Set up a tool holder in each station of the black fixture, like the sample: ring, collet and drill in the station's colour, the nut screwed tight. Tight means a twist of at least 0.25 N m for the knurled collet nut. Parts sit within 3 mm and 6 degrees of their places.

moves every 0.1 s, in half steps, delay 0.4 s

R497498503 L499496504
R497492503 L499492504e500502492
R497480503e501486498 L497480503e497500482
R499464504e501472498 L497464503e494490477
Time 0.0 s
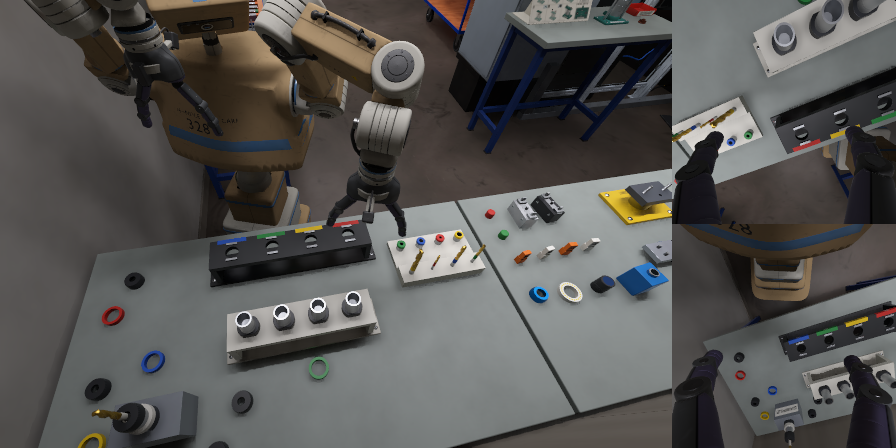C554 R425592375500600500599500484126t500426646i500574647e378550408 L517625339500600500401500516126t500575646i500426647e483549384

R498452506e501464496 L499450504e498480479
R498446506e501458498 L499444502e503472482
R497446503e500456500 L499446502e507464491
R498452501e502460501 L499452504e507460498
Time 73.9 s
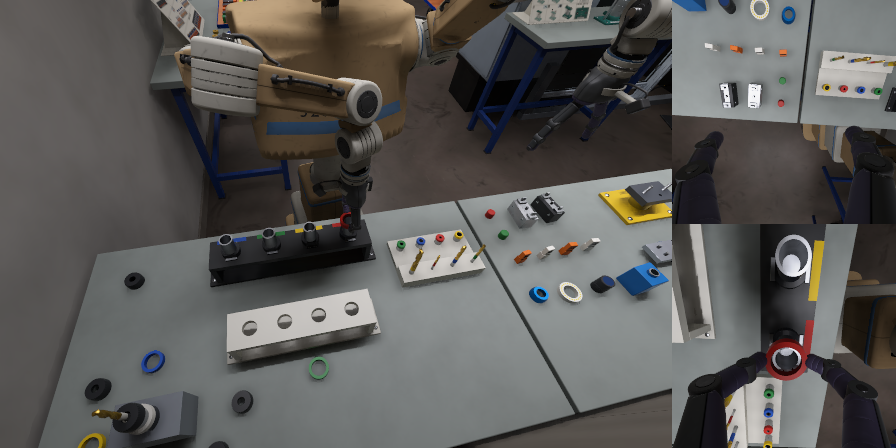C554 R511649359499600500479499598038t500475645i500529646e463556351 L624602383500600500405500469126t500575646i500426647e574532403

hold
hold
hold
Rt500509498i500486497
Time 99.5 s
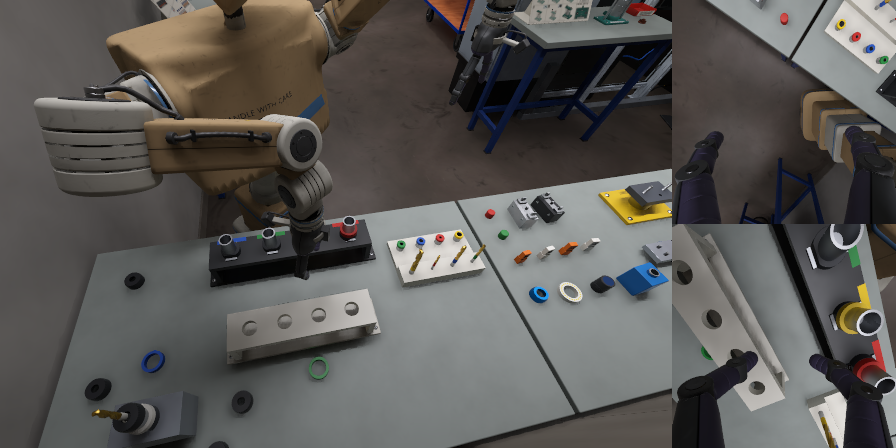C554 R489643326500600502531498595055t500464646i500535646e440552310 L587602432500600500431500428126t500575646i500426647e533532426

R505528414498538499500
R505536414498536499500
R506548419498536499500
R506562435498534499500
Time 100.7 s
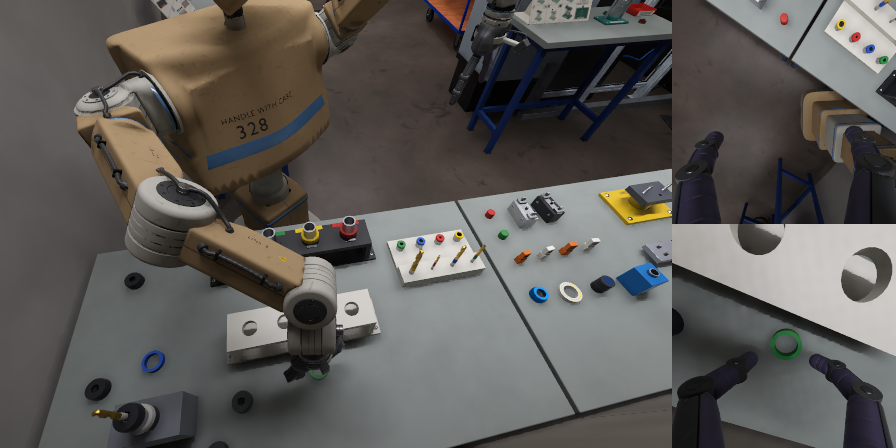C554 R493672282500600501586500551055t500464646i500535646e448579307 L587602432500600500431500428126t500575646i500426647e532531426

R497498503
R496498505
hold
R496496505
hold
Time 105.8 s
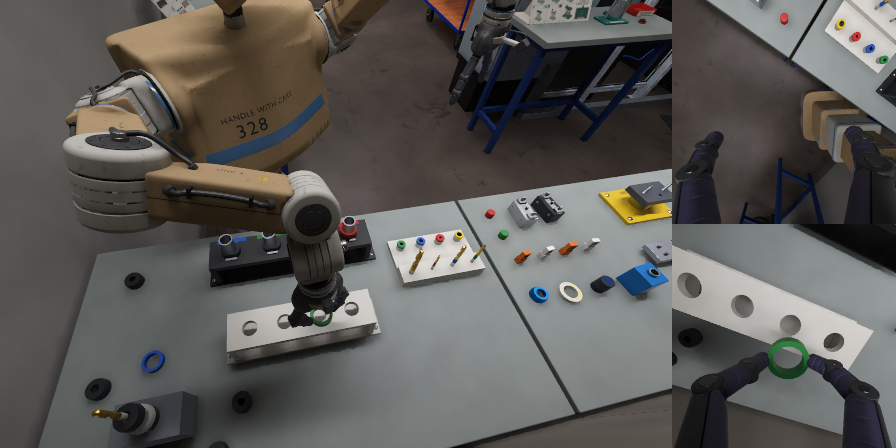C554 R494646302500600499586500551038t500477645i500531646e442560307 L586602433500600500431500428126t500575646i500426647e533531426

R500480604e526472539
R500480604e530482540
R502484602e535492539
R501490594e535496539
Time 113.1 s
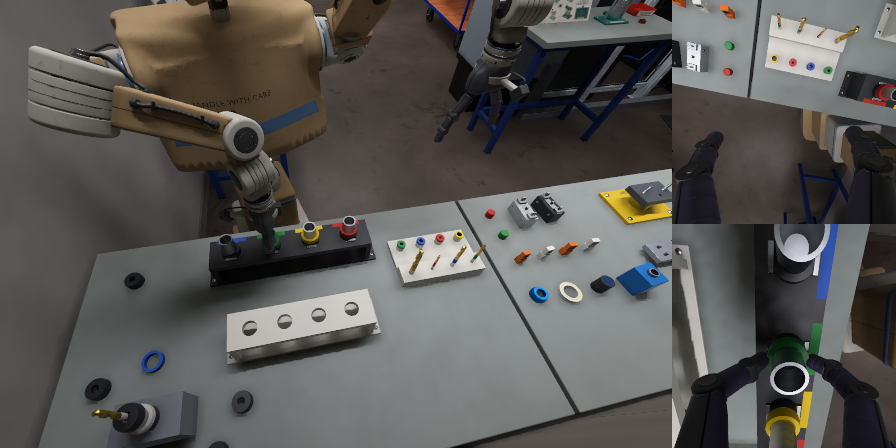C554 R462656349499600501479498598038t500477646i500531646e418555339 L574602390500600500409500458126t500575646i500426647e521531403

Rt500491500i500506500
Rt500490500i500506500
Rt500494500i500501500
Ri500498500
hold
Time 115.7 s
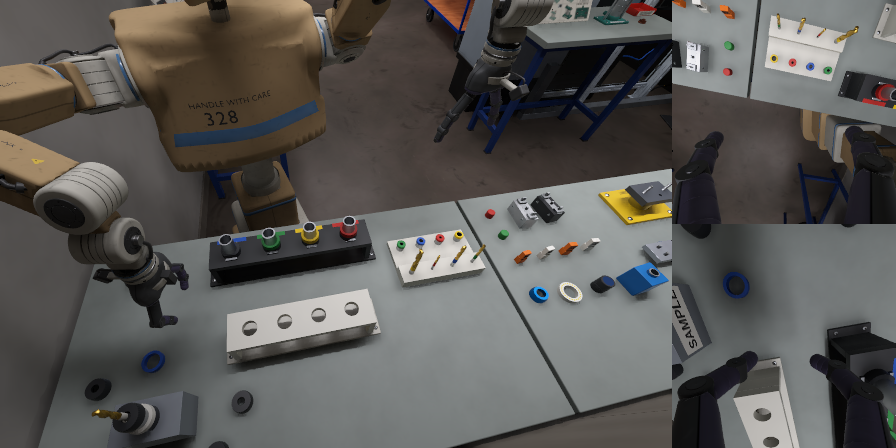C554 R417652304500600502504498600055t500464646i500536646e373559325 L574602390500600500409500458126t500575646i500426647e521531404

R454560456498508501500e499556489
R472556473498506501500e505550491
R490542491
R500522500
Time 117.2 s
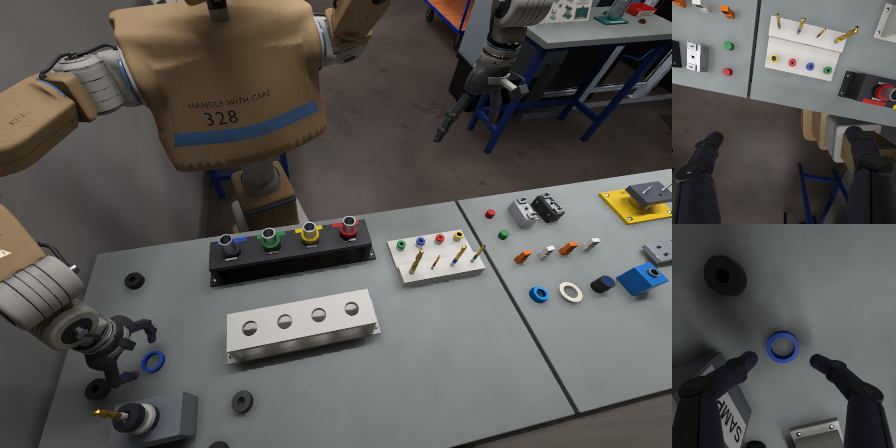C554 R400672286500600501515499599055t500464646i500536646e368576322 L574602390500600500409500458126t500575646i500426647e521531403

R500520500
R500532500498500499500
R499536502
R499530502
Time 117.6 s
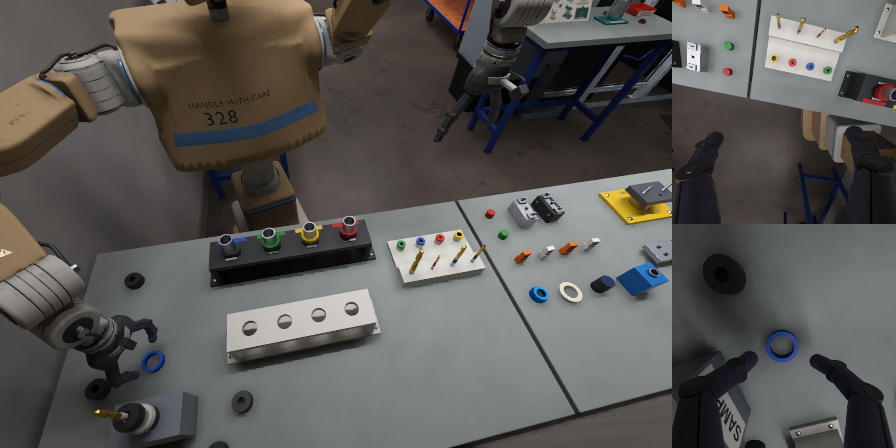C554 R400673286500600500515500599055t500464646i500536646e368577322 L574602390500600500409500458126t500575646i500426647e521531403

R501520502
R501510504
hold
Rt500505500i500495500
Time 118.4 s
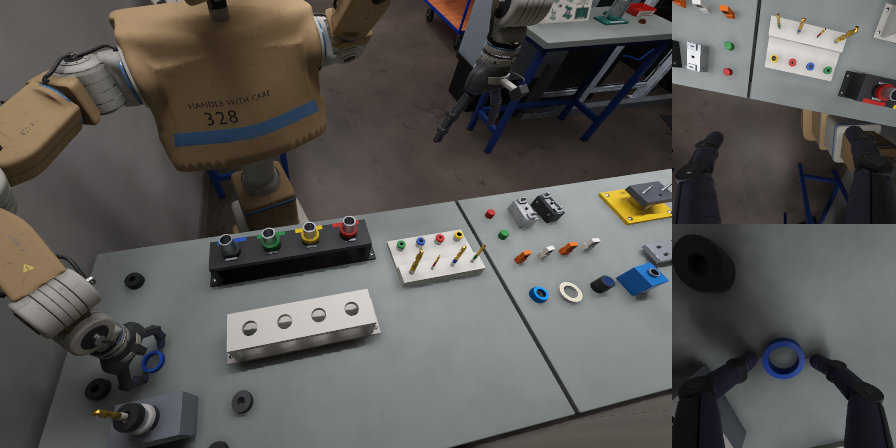C554 R400682286500600500515500599055t500464646i500535646e369582321 L574602390500600500409500458126t500575646i500426647e521531403

Rt500505500i500496500
Rt500505500i500496500
Rt500501500i500499500
Rt500507498i500489498
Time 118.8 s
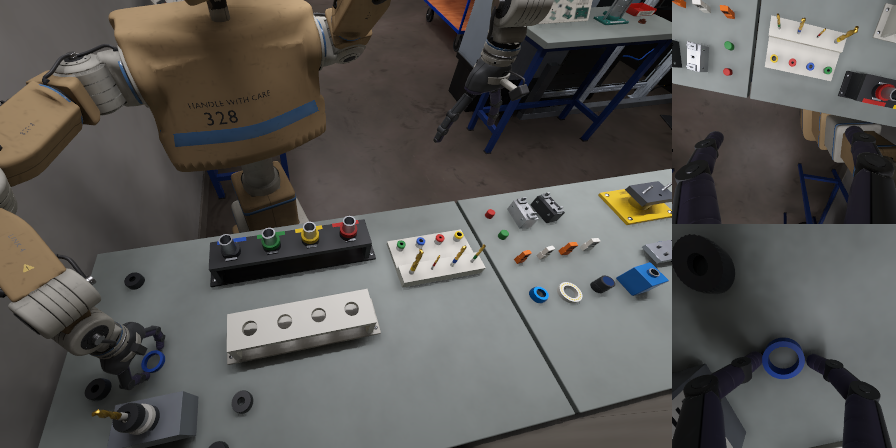C554 R400682286500600500515500599044t500471646i500531646e369582321 L574602390500600500409500458126t500575646i500426647e521531403

Rt500513496i500480495
Rt500518494i500473492
hold
Rt500518494i500474491
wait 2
R499486502
R501470504
R506450514500496500500
R513436527500492500500
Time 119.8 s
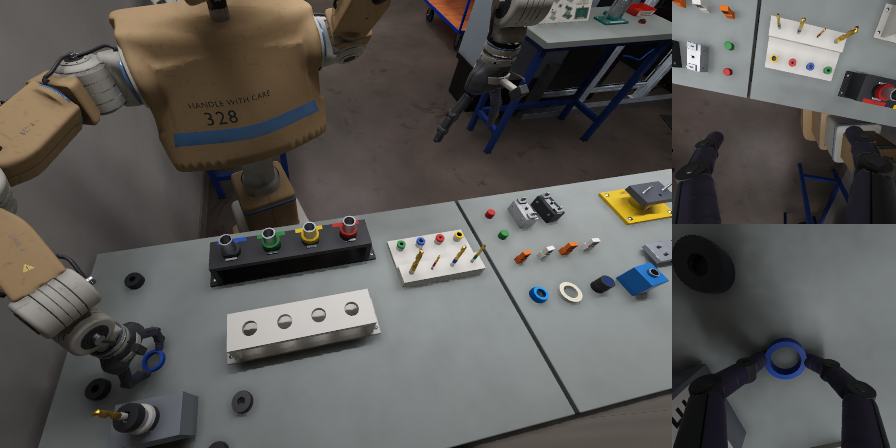C554 R400682286500600500515500599038t500474646i500528646e369582321 L574602390500600500409500458126t500575646i500426647e521531403

R523430542500492500500
R534430557500490500500
R539432567502488501500e500456506
R542438572502488501500
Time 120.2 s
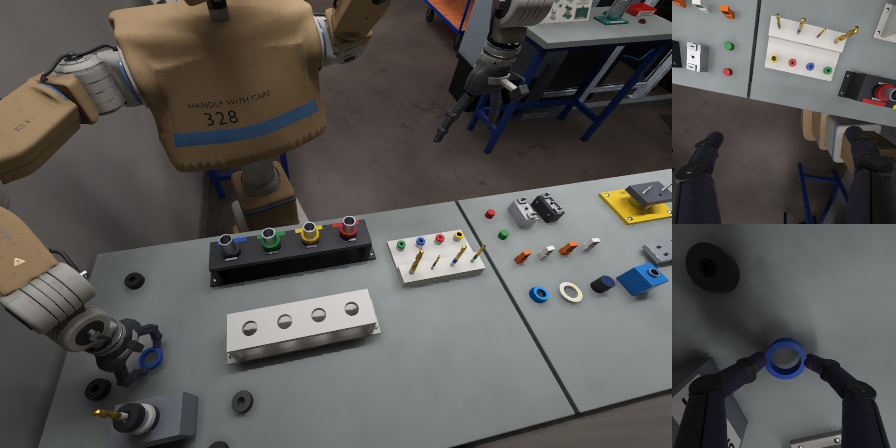C554 R401674287500600499513501599038t500474646i500528646e366577322 L574602390500600500409500458126t500575646i500426647e521531403

R547442578502486501500
R547446578502486501500e527460506
R548448582502486501500e535452508
R549452584502486501500e539454509
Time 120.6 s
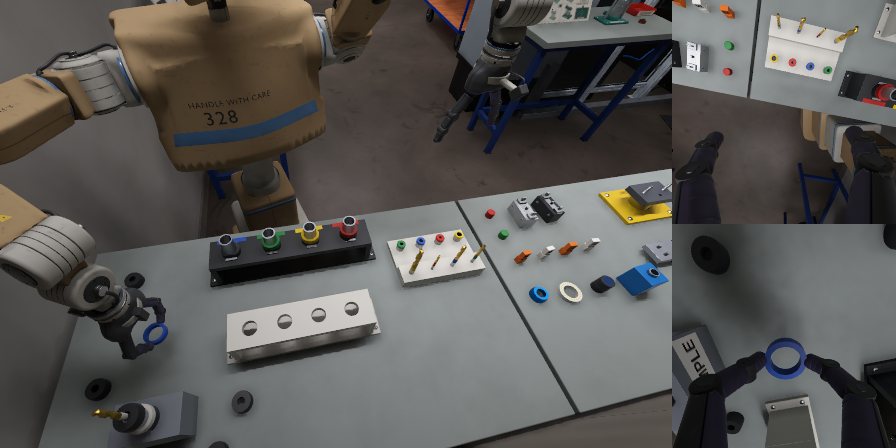C554 R409660299500600499505501600038t500474646i500528646e365568323 L574602390500600500409500457126t500575646i500426647e521531403

R551454585502486501500e545460509
R551456585504486501500e552454515
R552456587504486501500e557454518
R552460587502488501500e559462519
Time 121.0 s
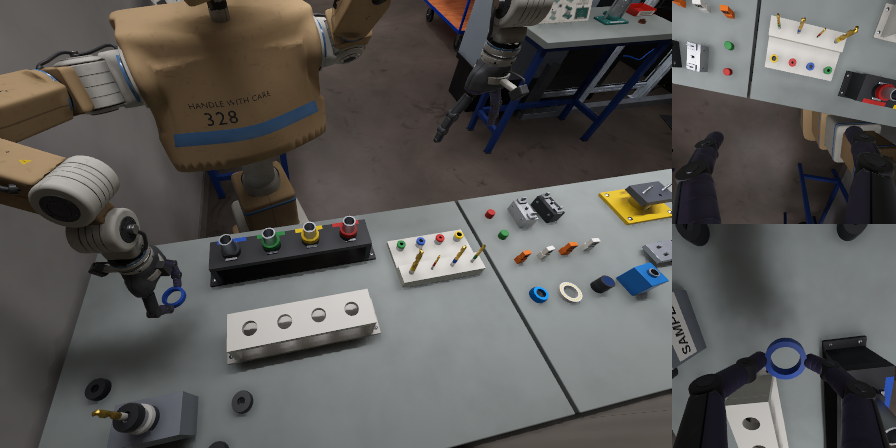C554 R419649316500600498495502600038t500474646i500528646e370558325 L574602390500600500409500458126t500575646i500426647e521531403

R548474582502490499500e556476516
R542488572502492499500
R525510544502494501500
R511524522502496501500
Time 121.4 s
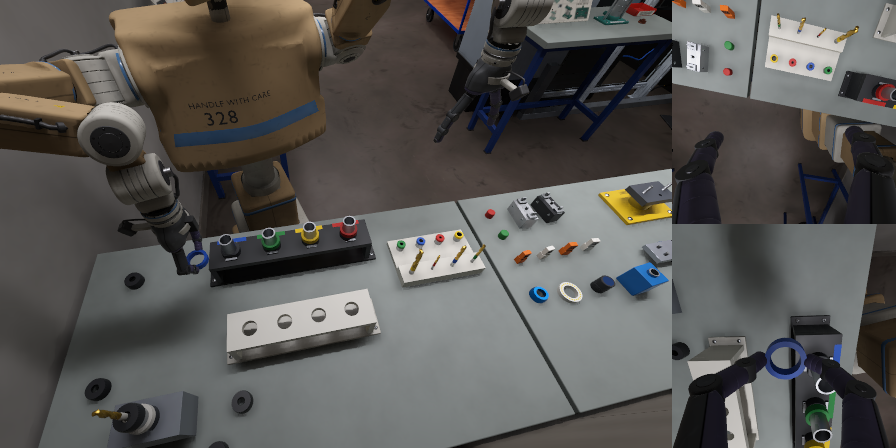C554 R430640333500600499485501599038t500474646i500528646e382549329 L574602390500600500409500458126t500575646i500426647e521531403

R502518507
hold
hold
hold
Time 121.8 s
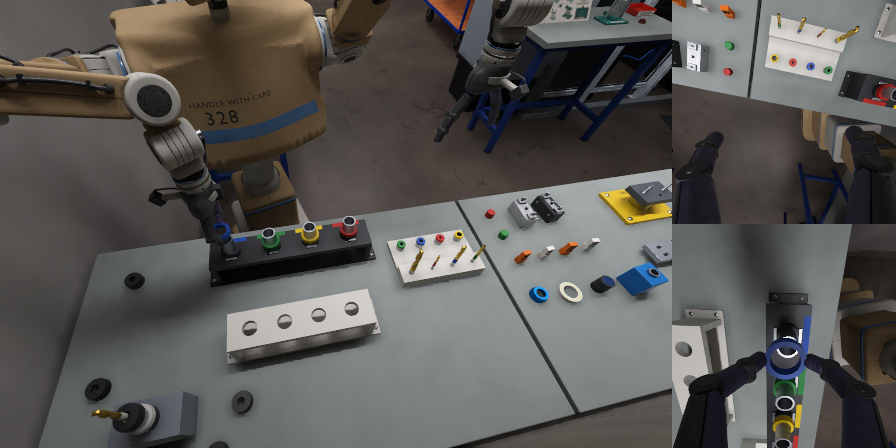C554 R438640345500600499480501598038t500474646i500528646e391549330 L574602390500600500409500458126t500575646i500426647e521531403

hold
hold
R496498501
hold
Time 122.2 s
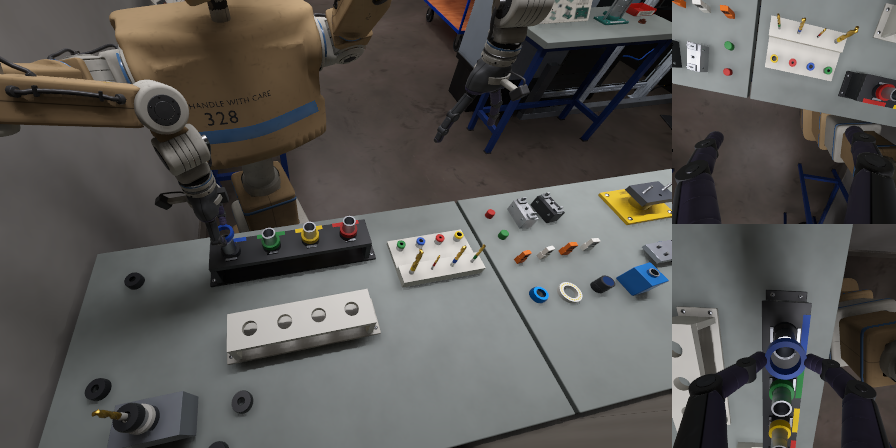C554 R438642345500600500480500598038t500474646i500528646e391549330 L574602390500600500409500458126t500575646i500426647e521531404

hold
R498498501
hold
hold
R498510501502500501500
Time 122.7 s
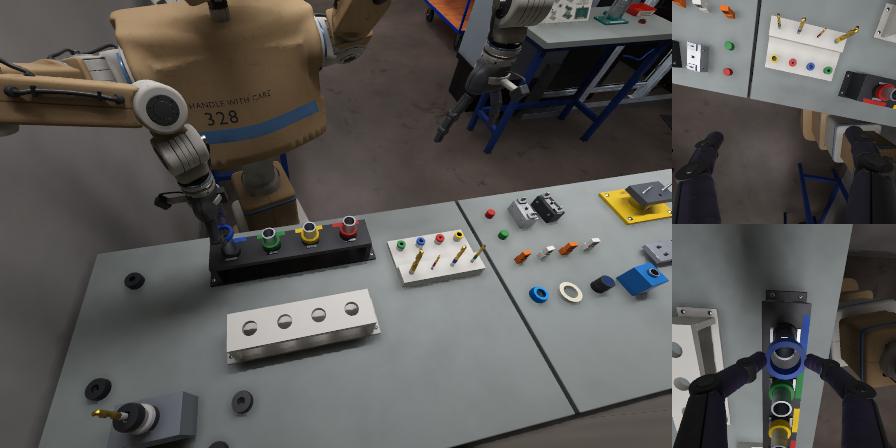C554 R438642345500600500480500598038t500474646i500528646e391549330 L574602390500600500409500458126t500575646i500426647e521531403

R498524501
R498526499
R498524501500500500500
R498532501
R497540503
R498540501
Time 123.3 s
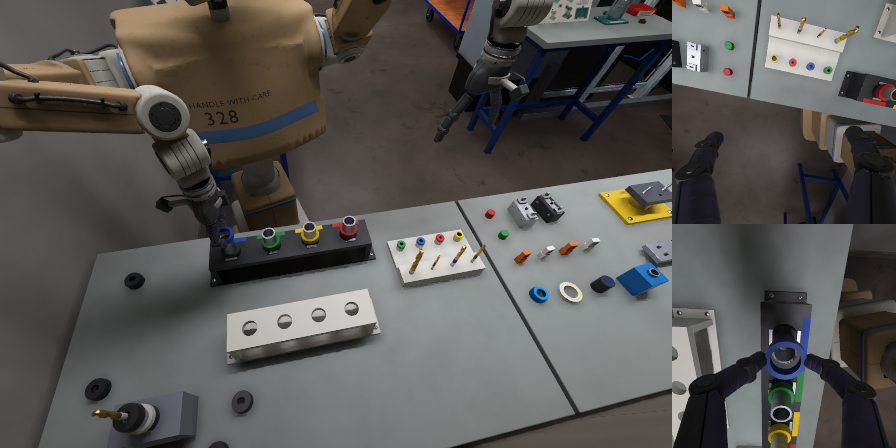C554 R437645345500600501480499598038t500474646i500528646e392552328 L574602390500600500409500458126t500575646i500426647e521531403

R498532501
R498516501
hold
hold
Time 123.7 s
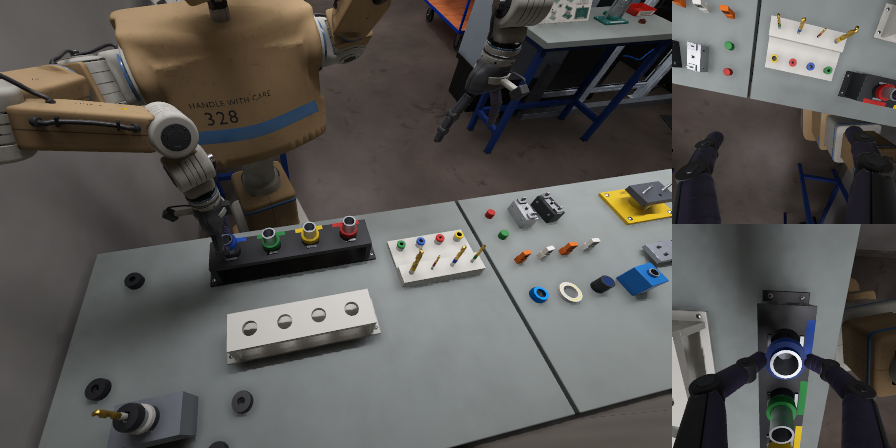C554 R437652345499600501480499598038t500474646i500528646e394557327 L574602390500600500409500458126t500575646i500426647e521531403

R499498502500500500500t500513496i500480494
Rt500505499i500493499
Rt500499500i500501500
Rt500497500i500503500
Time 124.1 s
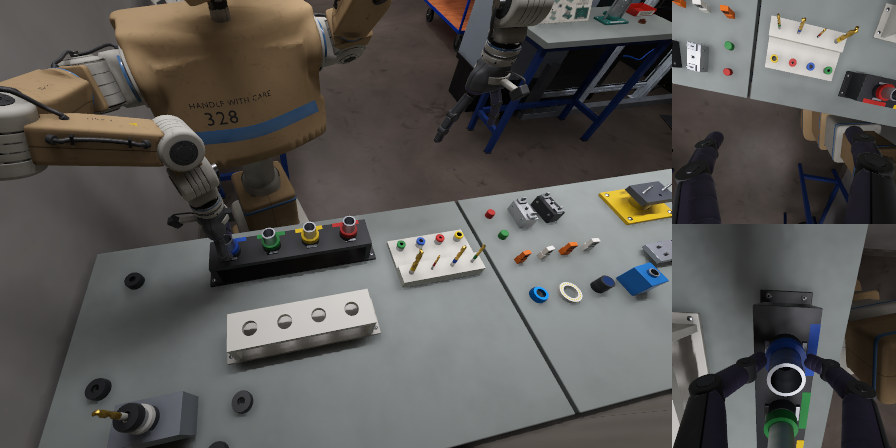C554 R437656345499600501480499598038t500474646i500528646e395560326 L574602390500600500409500458126t500575646i500426647e521531403

R498498501t500495500i500505500
Rt500492500i500505500
Rt500494500
Ri500501500
hold
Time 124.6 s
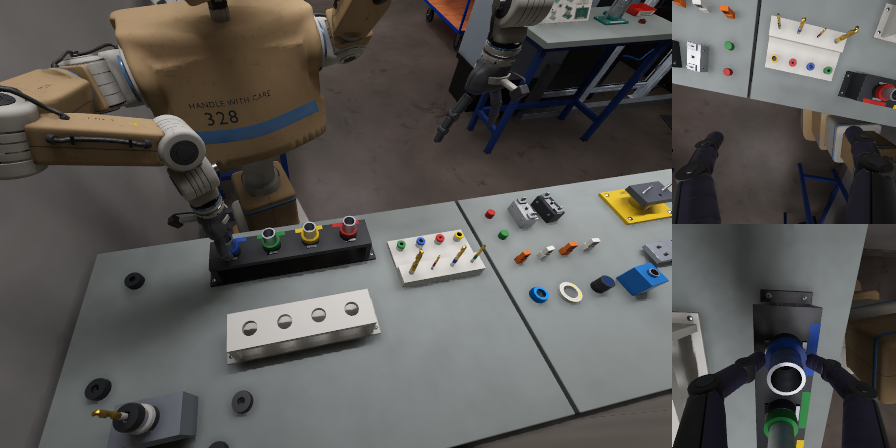C554 R437656345499600501480499598043t500472646i500531646e395560326 L574602390500600500409500458126t500575646i500426647e521531403

hold
R498482501 L525504486493500490500t500488500i500512500e500500500
R498462501 L554512470484500477500e498500499
R499438498 L579514456476500466500t500489500i500511500e498506493
R498420491 L592510447470500460500t500493499i500510499
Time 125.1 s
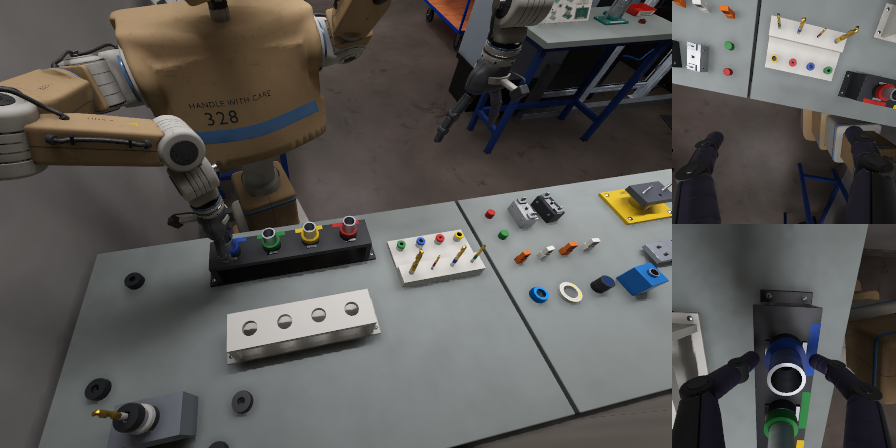C554 R437656345499600501480499598053t500465646i500535646e395560326 L574602390500600500409500458126t500575646i500426647e521531404

R497412481e471444521 L593502443468500458500t500494500i500511500
R497410466e470446525 L593494443467500455500t500494500i500511500
R497416451e475454524 L593484443466500453500t500494500i500512500
R498422439500500500500e481452530 L595476442462500450500t500493500i500512500
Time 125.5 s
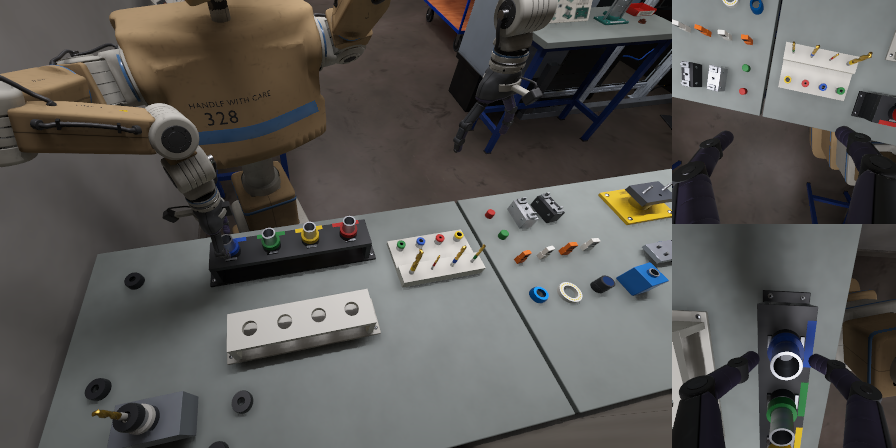C554 R437647344500600500480499598053t500465646i500534646e391552328 L587605382516598488410510457107t500562646i500438647e522533402

R497434429e492458527 L592466441461500447500t500493500i500512500
R497444422 L582460444461500447500t500492500i500512500
R498446420498500499500 L575452446461502447500t500492500i500512500
R497454429 L563450453460502451500t500492500i500512500
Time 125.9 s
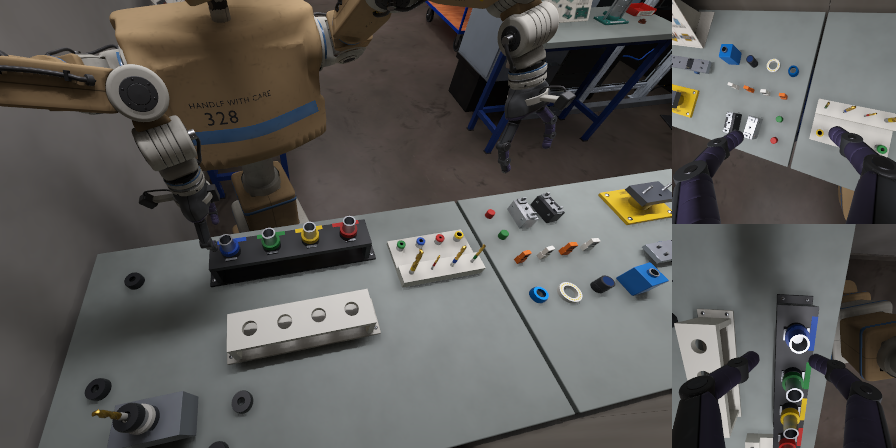C554 R437629336500600501480499598053t500465646i500534646e385541334 L609604369545583466416526452086t500554646i500452647e523538398

R497464445 L553448461460502451500t500492500i500511500e512540480
R498474464 L542444468460502451500t500491500i500505500e511540482
R498486485 L530442475462502452500t500488500i500504500e510546480
L520442481462502450500t500488500
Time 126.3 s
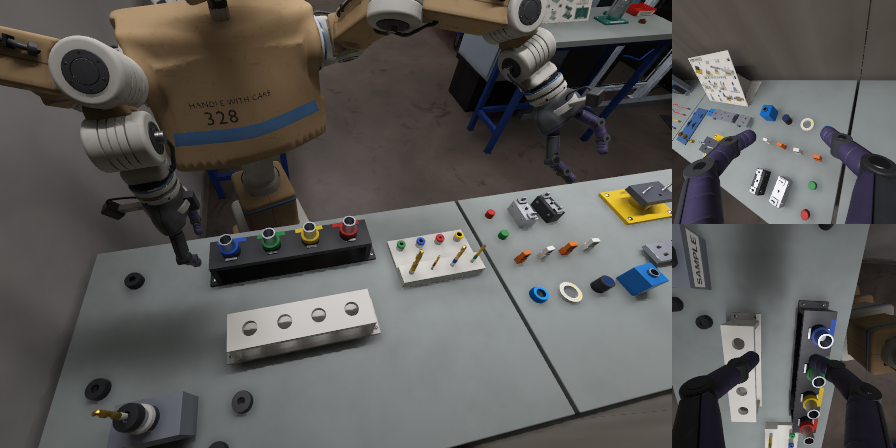C554 R437617319500600501480499598053t500465646i500534646e386536338 L627595356568550447427539444063t500545646i500465647e525545393

L508442486462502450500t500497499i500507498
L500440494460502451500t500490497i500519494e542544497
R498498501 L490442506458500451500t500496499i500505499e554556501
L481444515458498449500t500488498i500512497e565574506
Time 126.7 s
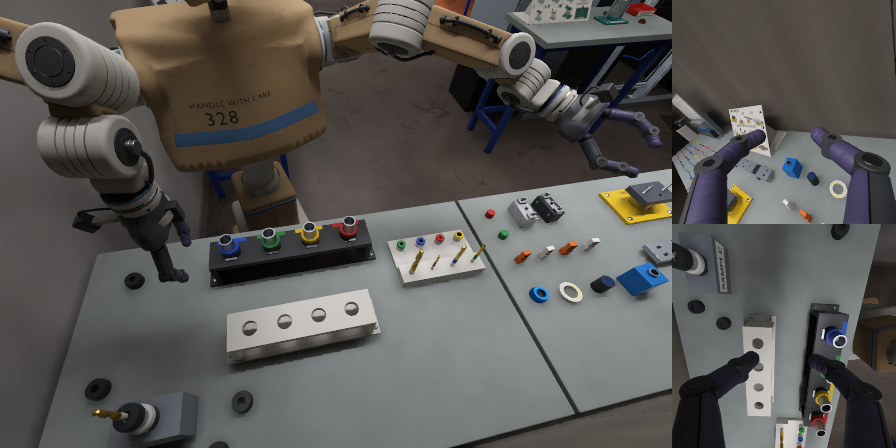C554 R437612312500600501479499598053t500465646i500534646e388535339 L635584350577514438439544434046t500535646i500473647e527551391

L468448524458498449500t500501502i500489503e564596508
L461454528460500451500e553614505
L458468523470502460500e534604505
L462480518480502469500e505610497
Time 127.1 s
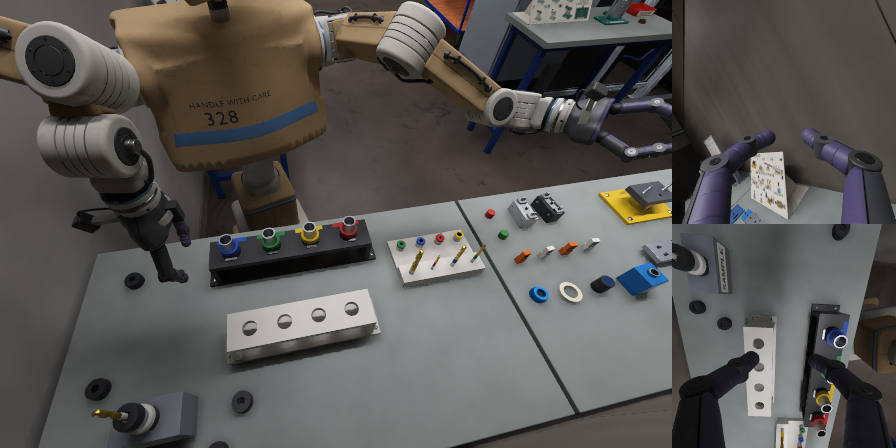C554 R437612312500600500479500598053t500465646i500534646e388535339 L636570349573467441455542421023t500524645i500484644e536563390

L461480514483504472500t500501500e492616498
L455482506485508473500e494608507
L446484501487510471500e500600516
L422486488492518462500e505608533
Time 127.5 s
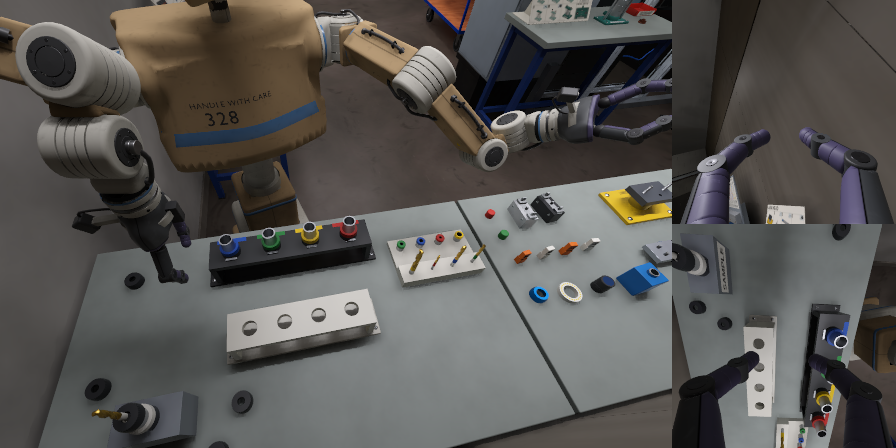C554 R437612312500600500479500598053t500465646i500534646e388535339 L630562353560437451465534413032t500525646i500476646e542577390

L399492469500528454500e514606547
L390506454512532456500e523582550
L390516446522532458500e523564550
L395524445529530463500e526548547
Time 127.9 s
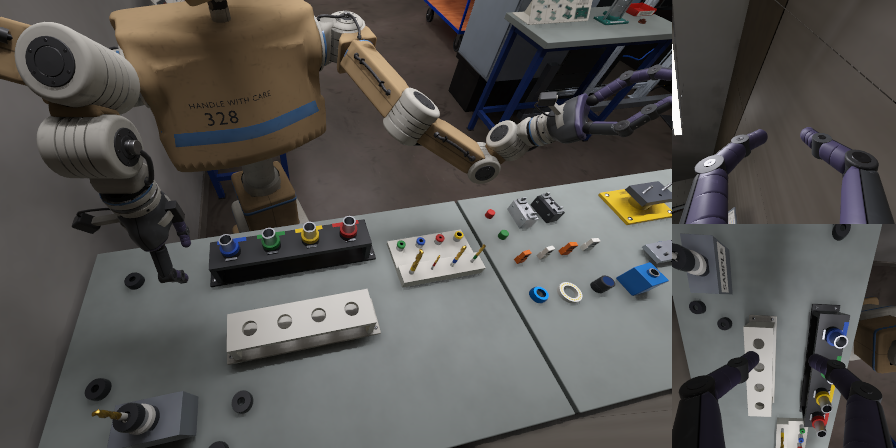C554 R437612312500600500479500598053t500465646i500534646e388535339 L619558354542421456468533411035t500526646i500475646e540603392

L398534448535530464500e529534546
L399542453539530463500e533526547
L402550458541528464500e536520548
L408556466543526464500e539512546
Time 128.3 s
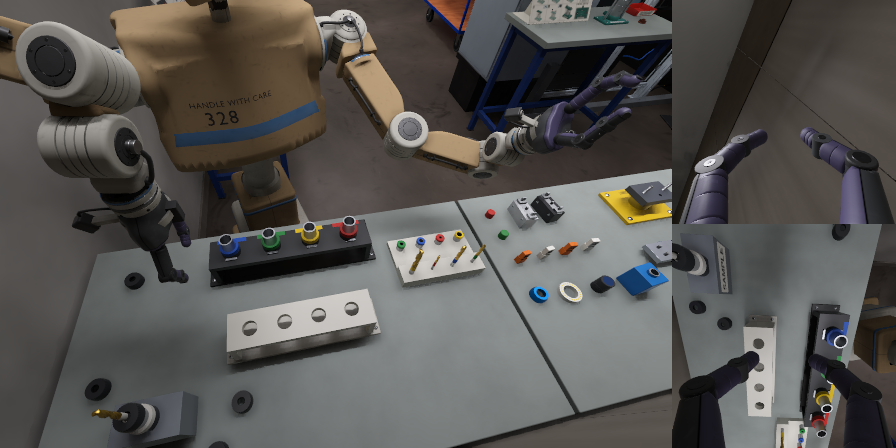C554 R437612312500600500479500598053t500465646i500534646e388535339 L597560344506419442462552424035t500526646i500475646e543617401

L411562475545526465500e543502545
L419566485545526467500e545492546
L425570493547524466500e549482547
L432574504549522466500e552474546
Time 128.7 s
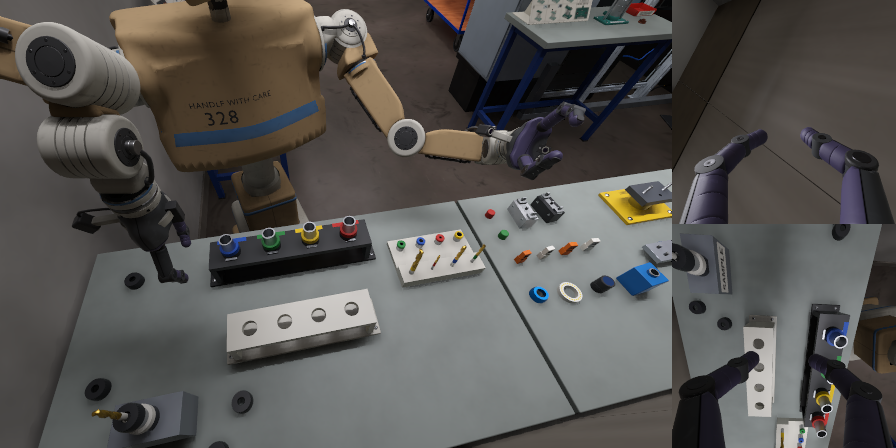C554 R437612312500600500479500598053t500465646i500534646e388535339 L576570333474441424466580450035t500526646i500474646e549623410

L440578512549520466500e550466543
L451580519549518466500e551456539
L461580526549516466500e550446535
L471580536552514465500e547436532
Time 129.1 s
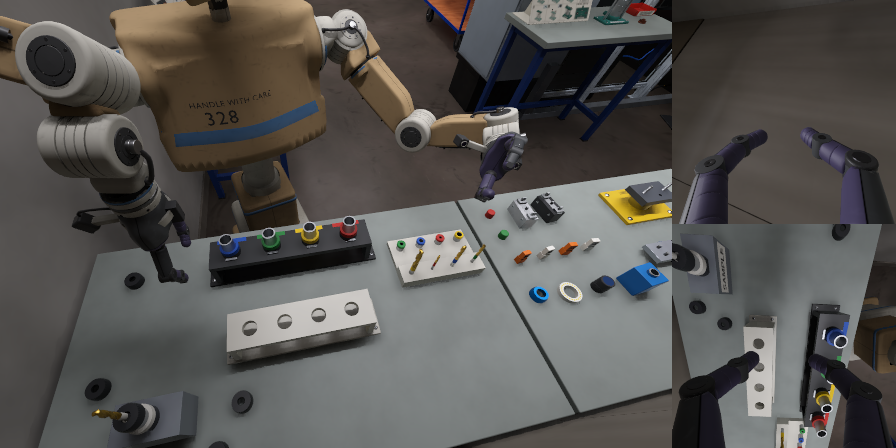C554 R437612312500600500479500598053t500465646i500534646e388535339 L559586330450476417482597483035t500526646i500474646e558621420

L483574539549512466500e541430524
L492574543547510466500e536424519
L503572547548508464500e530418513
L515570550548506462500e522412502
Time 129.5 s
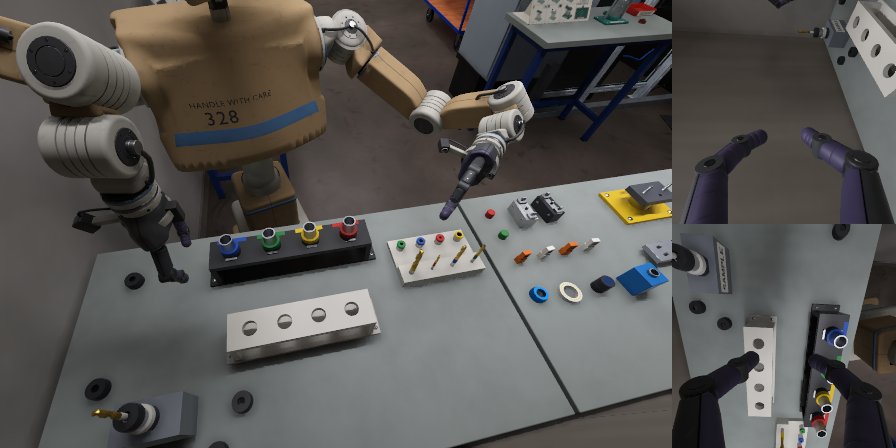C554 R437612312500600500479500598053t500465646i500534646e388535339 L551602333440514421503599515035t500526646i500474646e565615427

L526568555549504460500e514412496
L534562557547502459500e508416486
L538554556544500461500e499420481
L546550557545500459500e489418472
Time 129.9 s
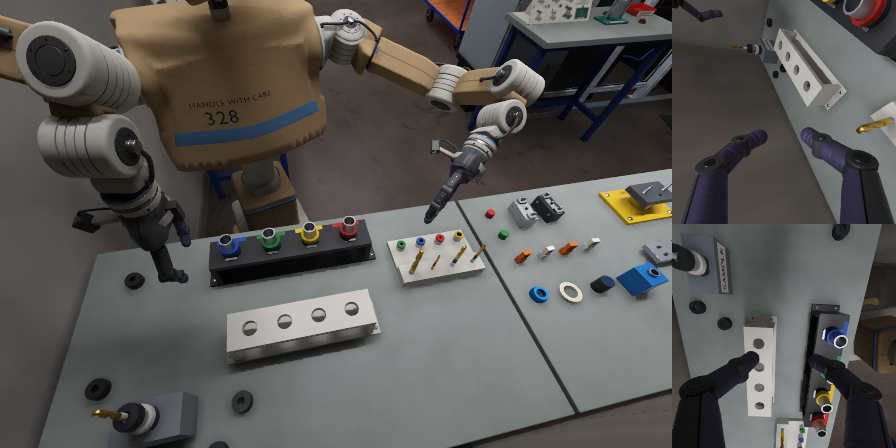C554 R437612312500600500479500598053t500465646i500534646e388535339 L550622343445558440532581550035t500526646i500474646e574596433

L555546557545500457500e482426460
L563548555546500455500e473442447
L558550543541500459500e469456441
L547570526530500469500e469484439
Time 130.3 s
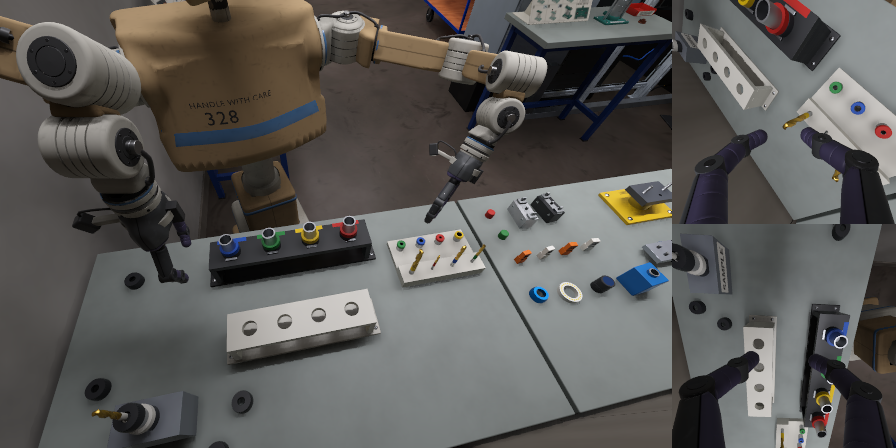C554 R437612312500600500480500598053t500465646i500534646e388535339 L558634354462584462549553569035t500526646i500474646e575583432

L533582509519502478500e472502444
L516582500510502488500e481522457
L503568497e489532472
L496550499
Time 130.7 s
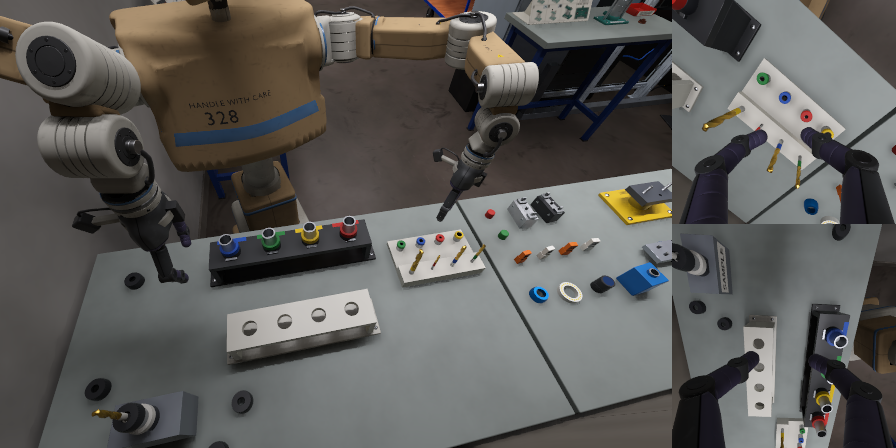C554 R437612312500600500479500598053t500465646i500534646e388535339 L571646365490599491559513579035t500526646i500474646e571570424

L496528501
L496510501
L496502501
hold
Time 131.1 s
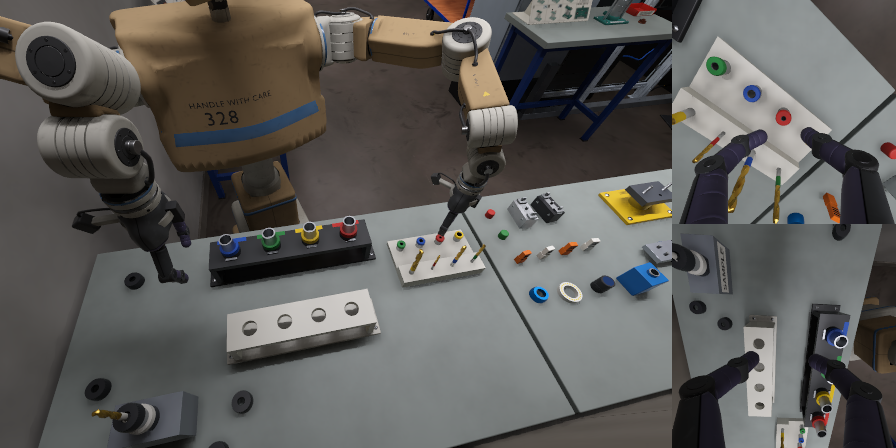C554 R437612312500600500479500598053t500465646i500534646e388535339 L577664366499600500560500580035t500526646i500474646e568574416

hold
hold
hold
R495500503 L495494505
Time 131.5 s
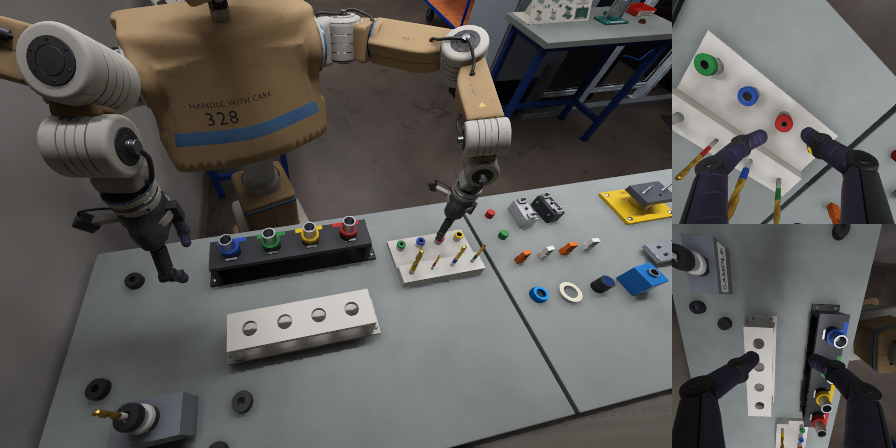C554 R437612312500600500479500598053t500465646i500534646e388535339 L577667366500600500561500580035t500526646i500474646e568575416

hold
L495494503
R497498503
hold
hold
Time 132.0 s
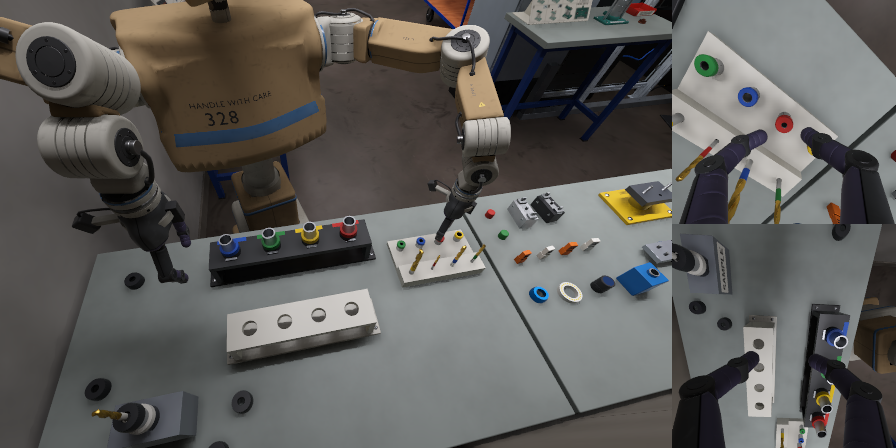C554 R437613312500600500479500598053t500465646i500534646e388535339 L577666366500600500561500580035t500526646i500474646e568575416

L498516501
L498534501501500498500
L499540502
L498532501
L497518503
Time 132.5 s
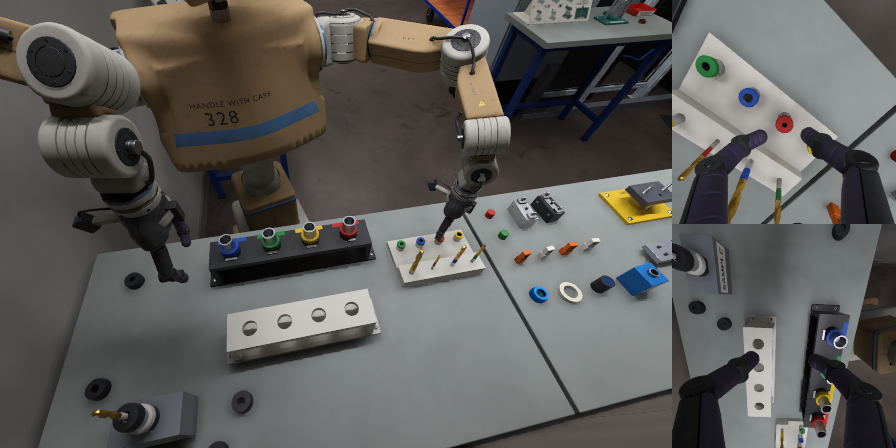C554 R437613312500600500479500598053t500465646i500534646e388535339 L576667366500600500561501580035t500526646i500474646e568575416

hold
hold
Lt500495500i500504500
hold
